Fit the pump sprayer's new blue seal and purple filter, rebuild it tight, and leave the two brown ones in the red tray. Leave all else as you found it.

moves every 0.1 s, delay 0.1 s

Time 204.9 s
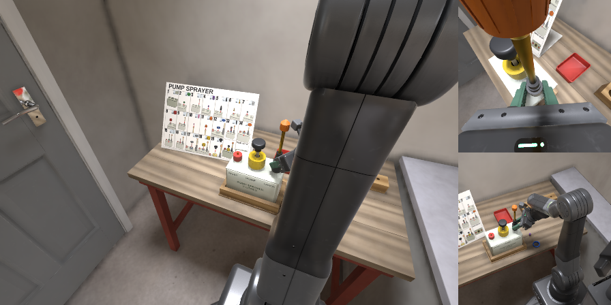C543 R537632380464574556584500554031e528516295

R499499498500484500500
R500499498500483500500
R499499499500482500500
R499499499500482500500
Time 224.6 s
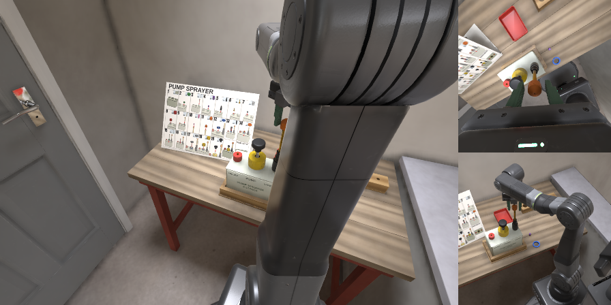C543 R538597379500600500556500417043e521515291

R500499499500554500500
R500500500500555500500
R500500500500555500500
R500500499500554500500
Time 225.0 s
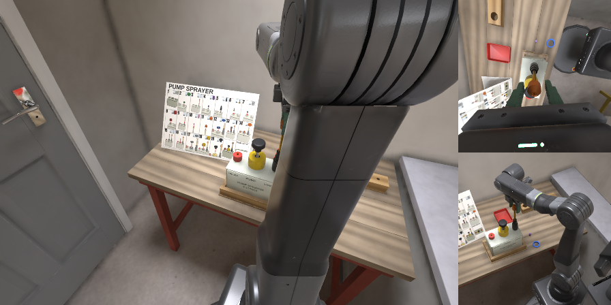C543 R538596379500600500476500403043e521515291

R500500499500554500500
R500499499500555500500
R500499500500551500500
R501500500500531500500
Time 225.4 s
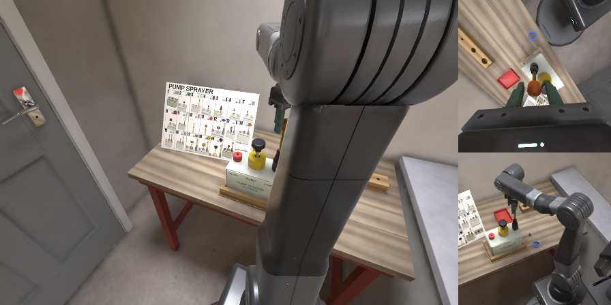C543 R538596379500600500412499453043e521515291

R501500499500511500500
hold
R500499499500500500460
R500500500500499500460
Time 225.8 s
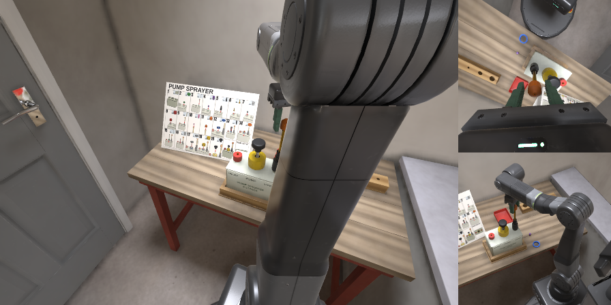C543 R538596379499600500402499479043e521515291

R500500500500499500460
hold
R500499499500500500470
hold
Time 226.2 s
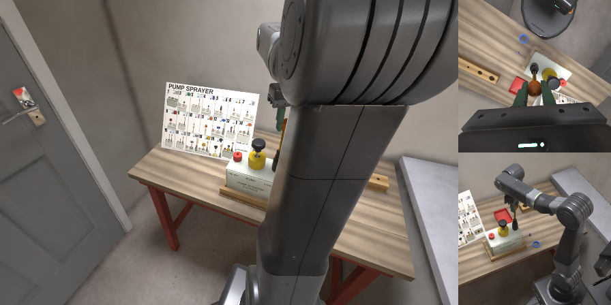C543 R538597379499600500402499479025e521515291

R500499499500496500500
R500499499501477500500
R500499499501456500500
R500499500500447500500
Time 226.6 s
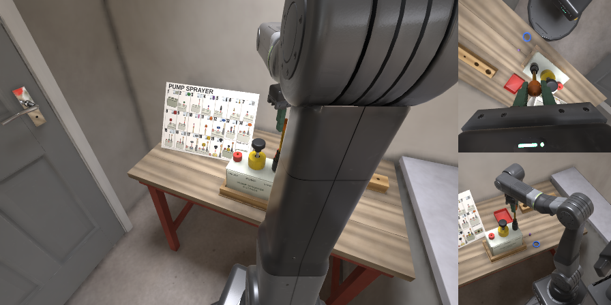C543 R538596378499600500410499456025e521515290

R500499500500446500500
R500499499501446500500
R500499499501445500500
R500499500500445500500
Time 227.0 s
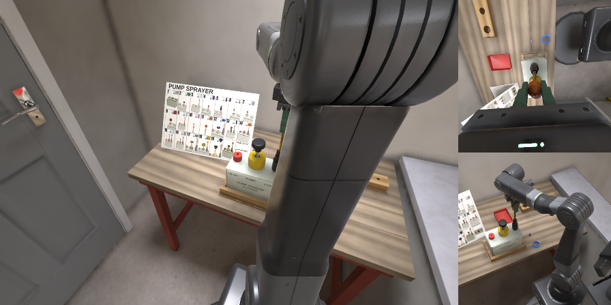C543 R538596378500600500472500404025e521515291

R500499500500445500500
R500499499500445501500
R500499499501446501500
R500499499501446500500
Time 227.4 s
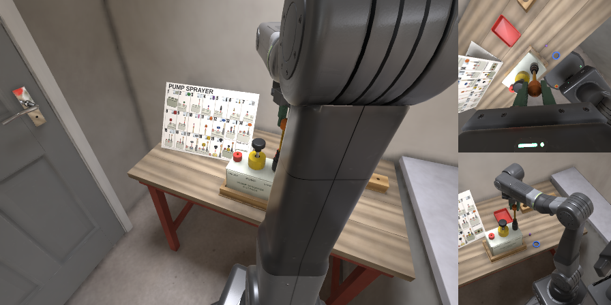C543 R538596379500600500553500415025e521515291

R499499499500445500500
R500499499500445501500
R500499500500445501500
R500499500500446500500
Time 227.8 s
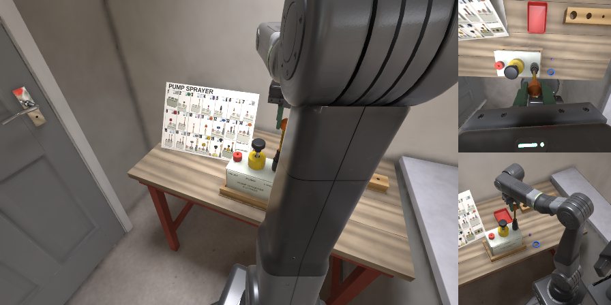C543 R538596379500600500599500483025e521515290

R500499499500446500500
R500499499500445501500
R500499499500445501500
R500499499500445500500
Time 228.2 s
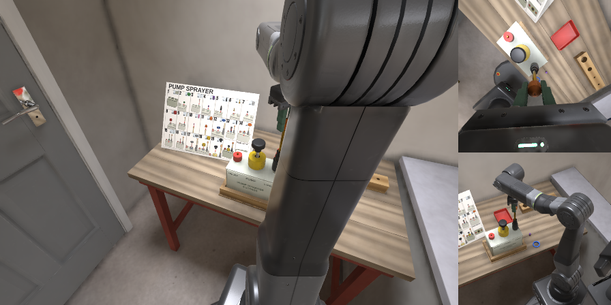C543 R538596379500600500579500562025e521515290

R500499499500445500500
R500499499500446500500
R500499499500446500500
R500499499499445500500
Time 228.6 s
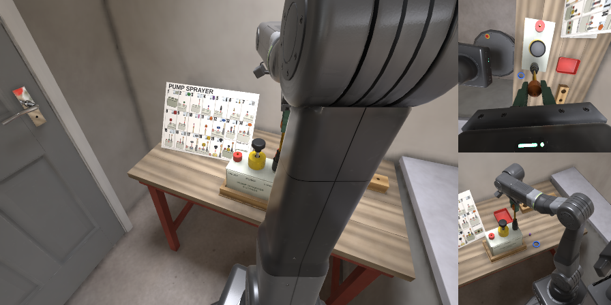C543 R538596379500600501507499600025e521515290

R500499499499445500500
R500499499500445500500
R500499499500445500500
R500499499500446500500
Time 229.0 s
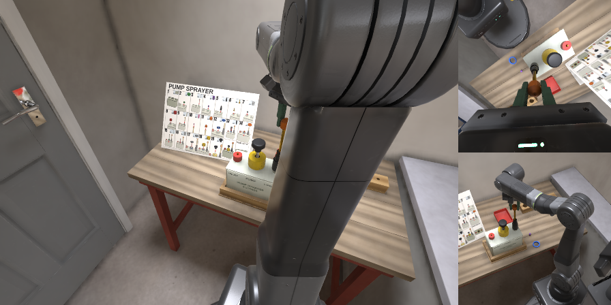C543 R538596379500600500430500572025e521515290

R500499500500449500500
R501499500500468500500
hold
R500499499
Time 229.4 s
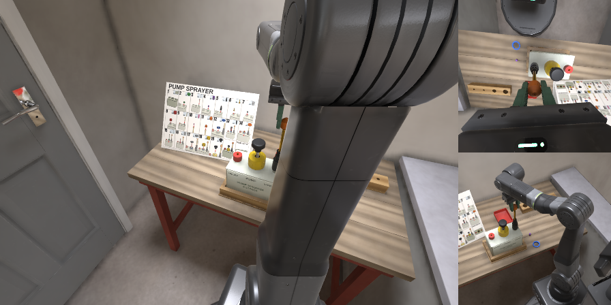C543 R538596379499600500402499521025e521515290

hold
R500499499500500500518
hold
hold
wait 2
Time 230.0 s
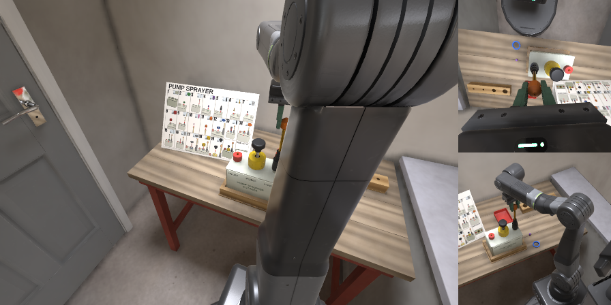C543 R538596379500600500402500521026e521515290

hold
R500500499500503500500
R500500499500522500500
R500500499500542500500
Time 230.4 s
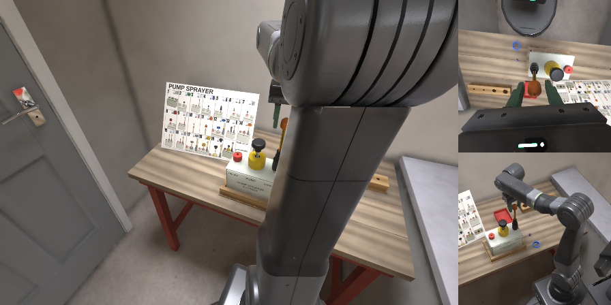C543 R538596379500600500403500523043e521515290

R500500500499550500500
R500500500499551500500
R500500500500552500500
R500499499500552500500
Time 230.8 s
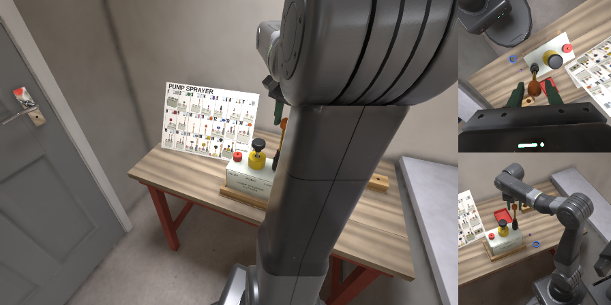C543 R538596379500600500440500580043e521515291

R501499499500552500500
R501500499500552500500
R500500499500551500500
R500500500499551500500
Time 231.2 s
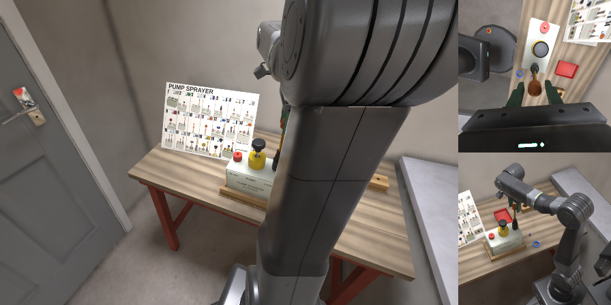C543 R538596379499600500516500599043e521515290

R500499500499552500500
R500500499500552500500
R500500499500552500500
R500499499500552500500
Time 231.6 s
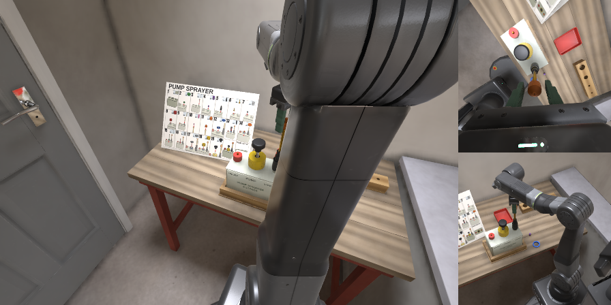C543 R538596379500600500581500558043e521515290

R500499500500551500500
R500500499500551500500
R500500499499552500500
R500500500500552500500
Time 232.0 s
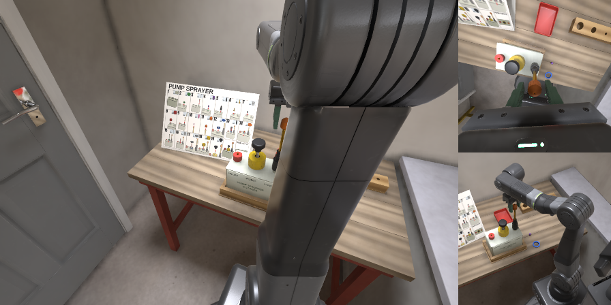C543 R538596379500600500599500483043e521515290

R500500500500552500500
R500499499500548500500
R500499499500529500500
R500500499500510500500
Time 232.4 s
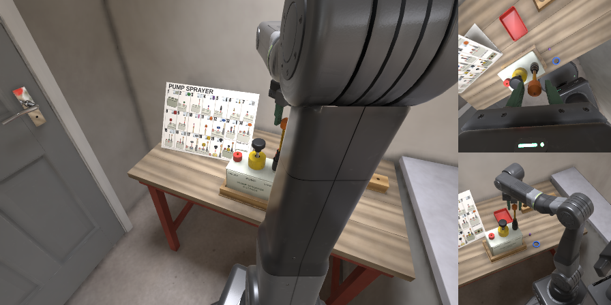C543 R538596379500600500558500419043e521515290

hold
R500500500500500500460
R500499500500500500460
R500499499500500500460
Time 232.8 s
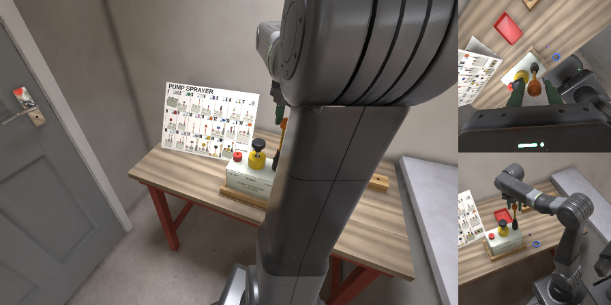C543 R538596379500600500551500414043e521515291

hold
R500500499500499500475
hold
R500500500500496500500
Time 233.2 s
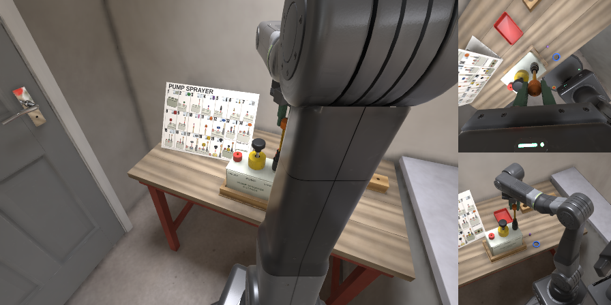C543 R538596379500600500551500414025e521515290

R500500500500478500500
R500500499500459500500
R500500499500450500500
R500500499500448501500
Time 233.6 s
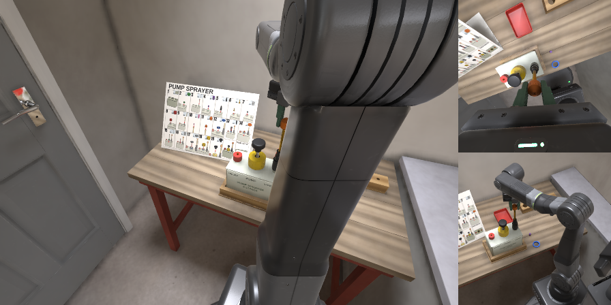C543 R538596379500600500582500443025e521515290

R500500500500448501500
R500500500500449500500
R500500499500449500500
R500500499500448501500
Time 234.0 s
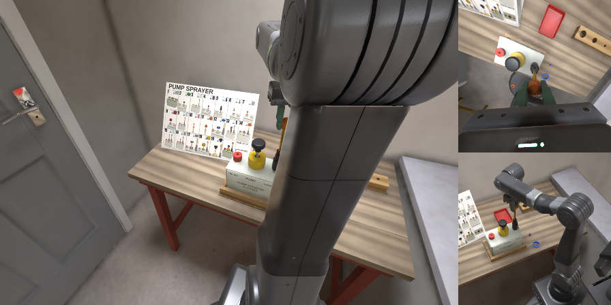C543 R538596379500600500598500518025e521515291

R500500500500448501500
R500500500500448500500
R499500499500448500500
R499500499500448501500
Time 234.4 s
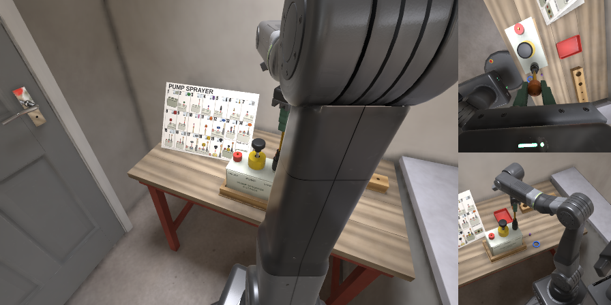C543 R538595379500600500556500583025e521515291

R500500499500448501500
R500500499500448500500
R500500499500448500500
R500500499500448500500
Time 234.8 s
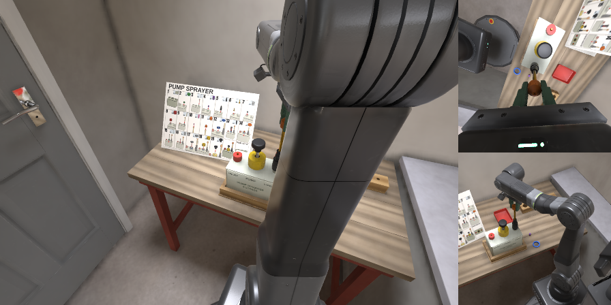C543 R538595379500600500480500598025e521515290

R500500499500449500500
R500500499499449500500
R500500499499448500500
R500499499500451500500
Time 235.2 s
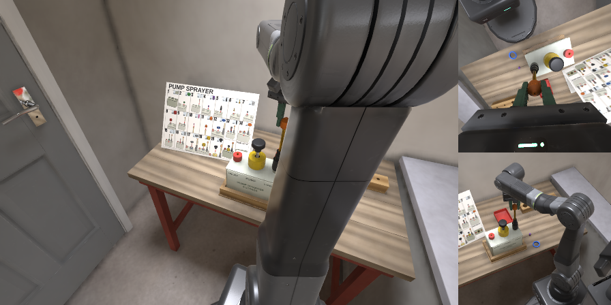C543 R538595379500600500416500555025e521515290

R500499499500470500500
R500498499
R500497499
R500496499500500500500
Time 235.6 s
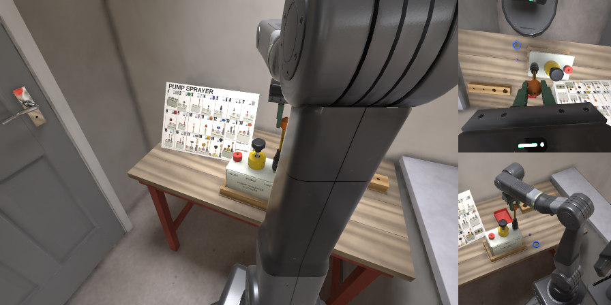C543 R538595379500600500402500521025e521515290

R501496500
R501496500
hold
R500498499
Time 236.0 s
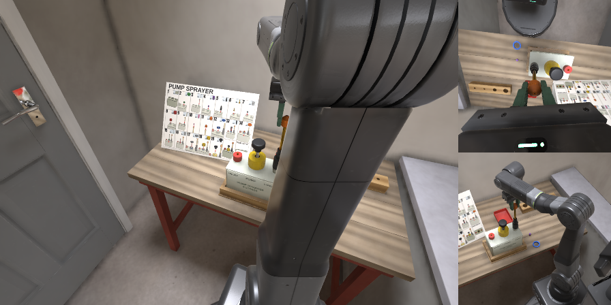C543 R538594379500600500402500521025e521515290

hold
hold
hold
R500494500
R500488500
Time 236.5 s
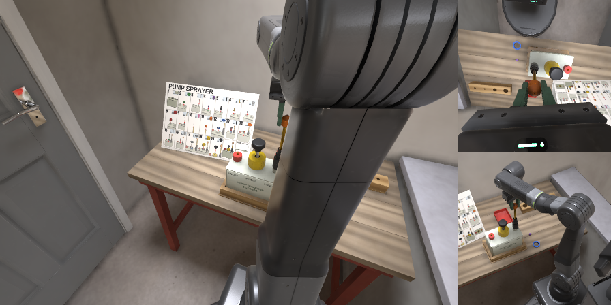C543 R538593379500600500402500521025e521515290

R500483499
R500478499
R500467499500502500500
R499458500500506500500
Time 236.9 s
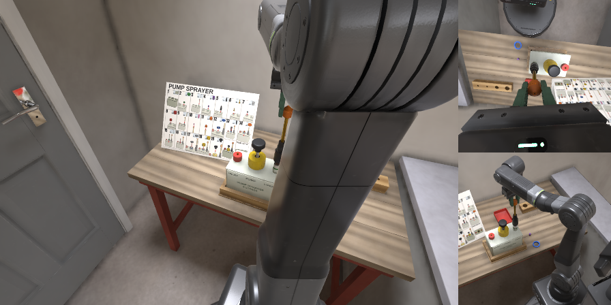C543 R538584379500600500402500521025e521515288

R494454502499512500500
R487456505499517500500
R476467510500522500500
R466481514500526500500
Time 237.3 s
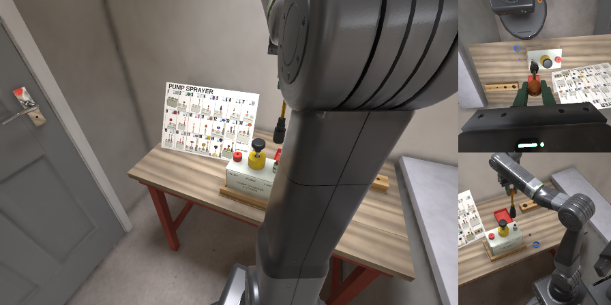C543 R534565380500600500409500541025e521515289

R454496519500532500500
R445508523500538501500
R442516524500542501500
R443522524500543500500
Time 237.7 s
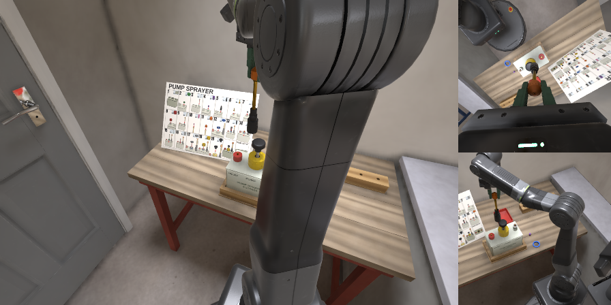C543 R512565389500600500442500581025e518516296

R445528523500542500500
R447533522501542501500
R454541519501543501500
R462550516500543501500
